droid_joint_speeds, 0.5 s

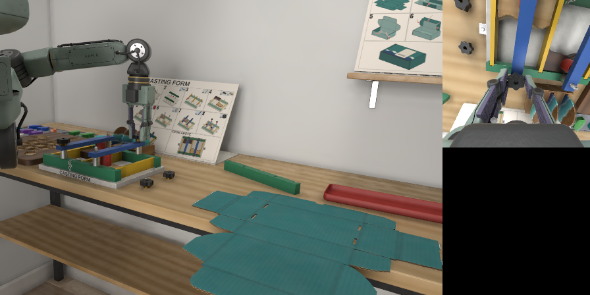R joints -54 110 73 107 -115 -99 114, 664 -29 958, -1 0 -100, -14 99 0, 32. Torso joints 577. Base. Camera -202 -747 1173, 87 44 -22, 46 -89 6

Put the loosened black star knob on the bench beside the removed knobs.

[-0.01, 0.05, 0.02, 0.01, -0.03, 0.04, -2.20, 1.00, -0.001, 0.000, 0.000, 0.000]
